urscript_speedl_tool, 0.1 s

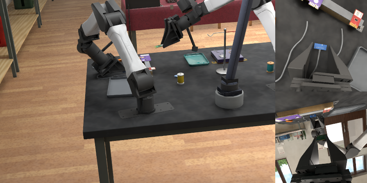R 81 565 1772, -89 40 -24, 25 -2 -97, 26. L -112 655 1764, 55 81 20, 36 -1 -93, 46. Camera 674, -3 40 91, 100 7 0

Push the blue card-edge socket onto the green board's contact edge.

speedl(in_tool([0.000, 0.000, 0.000, 0.00, 0.00, 0.00]), a=5) # right
rq_move(201) # right
speedl(in_tool([-0.007, -0.001, 0.009, 0.00, 0.00, 0.00]), a=5) # left
rq_move(99) # left
